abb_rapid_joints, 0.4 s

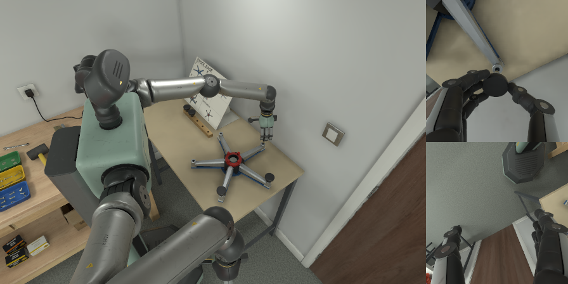R joints 15 122 -12 140 -68 23 53, 308 -412 327, 0 0 -100, 10 100 0, 126, tips 0 -75 145, 23 74 147, 0 74 147, -23 74 147. L joints 87 11 -124 26 -63 31 10, 727 271 124, 7 -6 -100, 25 97 -4, 41, tips 0 27 144, 23 -21 145, 0 -32 147, -23 -22 146. Torso joints 881. Base. Camera 226 -628 1165, 15 65 -74, 97 -23 -1
T_ROB_R: MoveAbsJ [15.4,121.8,-12.3,140.3,-68.4,23.0,52.6], vmax, fine, tool0;
T_ROB_R: g_MoveTo 126.1;
T_ROB_R: Set_thumb [0.0,-75.3,145.1];
T_ROB_R: Set_index [23.0,73.6,146.7];
T_ROB_R: Set_middle [0.0,73.6,146.7];
T_ROB_R: Set_ring [-23.0,73.6,146.7];
T_ROB_L: MoveAbsJ [86.5,11.5,-124.5,26.4,-63.3,30.8,9.9], vmax, fine, tool0;
T_ROB_L: g_MoveTo 41.0;
T_ROB_L: Set_thumb [0.0,26.8,143.6];
T_ROB_L: Set_index [23.0,-21.1,145.2];
T_ROB_L: Set_middle [0.0,-32.0,146.9];
T_ROB_L: Set_ring [-23.0,-21.6,145.7];
Set_torso [880.8];
Set_base [0.0,0.0,0.0];

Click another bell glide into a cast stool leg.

T_ROB_L: MoveAbsJ [86.7,12.4,-123.3,27.8,-63.6,29.4,9.8], vmax, fine, tool0;
T_ROB_L: g_MoveTo 26.3;
T_ROB_L: Set_thumb [0.0,-1.4,131.4];
T_ROB_L: Set_index [23.0,-8.5,141.2];
T_ROB_L: Set_middle [0.0,-6.0,138.9];
T_ROB_L: Set_ring [-23.0,-9.5,142.3];
Set_base [0.1,0.0,0.0];
